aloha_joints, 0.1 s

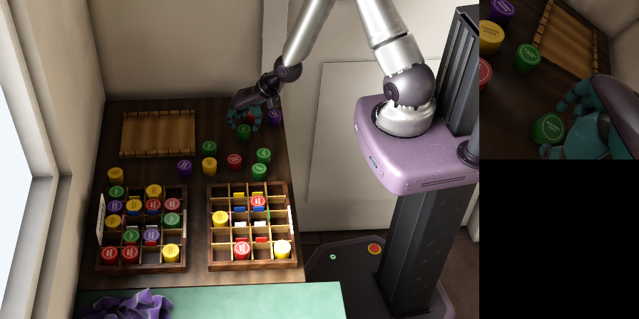R joints 71 50 23 122 -15 -20 -24, 383 -271 49, 0 1 -100, 94 -35 0, 30, tips 16 15 124, 15 78 125, 6 44 74, -10 40 66, -22 39 59. Torso joints 765. Base. Camera 687 1018 1287, -15 -68 -72, -98 22 0
[1.234, 0.876, 0.406, 2.128, -0.254, -0.348, -0.423, 0.32, 0.016, 0.015, 0.124, 0.015, 0.078, 0.125, 0.006, 0.044, 0.074, -0.010, 0.040, 0.066, -0.022, 0.039, 0.059, 0.765, 0.000, 0.000, 0.000]

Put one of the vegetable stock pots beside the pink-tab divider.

[1.227, 0.900, 0.396, 2.120, -0.255, -0.365, -0.429, 0.32, 0.016, 0.015, 0.124, 0.015, 0.077, 0.125, 0.006, 0.044, 0.074, -0.010, 0.041, 0.065, -0.021, 0.039, 0.059, 0.765, 0.000, 0.000, 0.000]
